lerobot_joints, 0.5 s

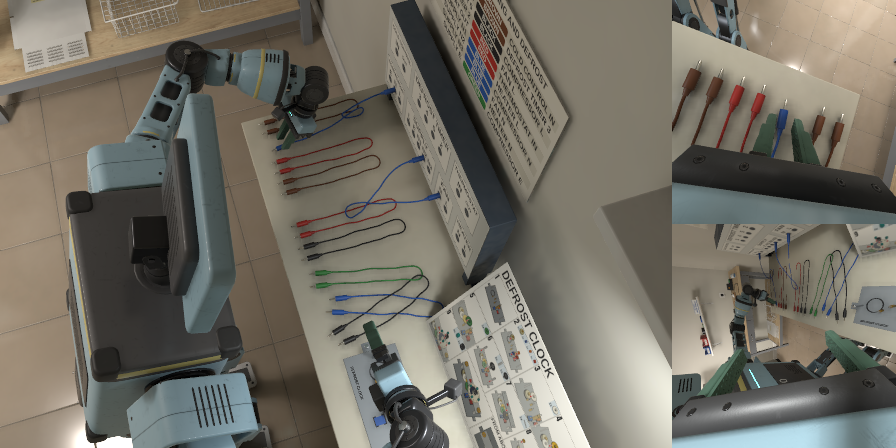R joints -17 109 53 110 -23 65 -165, 407 -232 388, 2 84 -55, 23 -54 -81, 110. L joints 92 67 -90 86 97 -98 -154, 381 465 30, -47 -7 -88, -14 99 0, 23. Torso joints 458. Base. Camera 257 -527 1623, 10 41 -91, 96 -29 -2
{"right_j1.pos": -17.0, "right_j2.pos": 109.2, "right_j3.pos": 53.0, "right_j4.pos": 110.3, "right_j5.pos": -22.7, "right_j6.pos": 65.1, "right_j7.pos": -165.4, "right_grip.pos": 100, "left_j1.pos": 91.7, "left_j2.pos": 67.5, "left_j3.pos": -89.9, "left_j4.pos": 85.8, "left_j5.pos": 96.9, "left_j6.pos": -98.1, "left_j7.pos": -153.7, "left_grip.pos": 21, "t1.pos": 458.5, "forward.pos": 0.0, "left.pos": 0.0, "turn_left.pos": 0.0}

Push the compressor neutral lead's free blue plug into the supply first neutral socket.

{"right_j1.pos": -17.1, "right_j2.pos": 109.3, "right_j3.pos": 53.0, "right_j4.pos": 110.3, "right_j5.pos": -22.7, "right_j6.pos": 65.0, "right_j7.pos": -165.4, "right_grip.pos": 100, "left_j1.pos": 89.9, "left_j2.pos": 66.8, "left_j3.pos": -90.2, "left_j4.pos": 84.9, "left_j5.pos": 96.3, "left_j6.pos": -96.2, "left_j7.pos": -154.1, "left_grip.pos": 21, "t1.pos": 458.4, "forward.pos": -0.1, "left.pos": -0.1, "turn_left.pos": 0.0}
